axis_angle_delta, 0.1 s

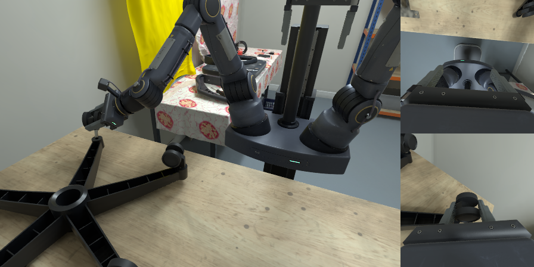R 492 -553 116, 24 -86 -45, -78 -45 43, 49. L 308 30 361, 0 0 -100, 0 -100 0, 110. Camera 933 47 463, -77 -38 -52, -43 90 -1

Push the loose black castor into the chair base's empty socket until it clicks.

right position: 0.1 0.0 -0.4; gripper: 3.9
left position: 0.0 0.0 0.0; rotation: -0.60 -0.80 0.01 0.1
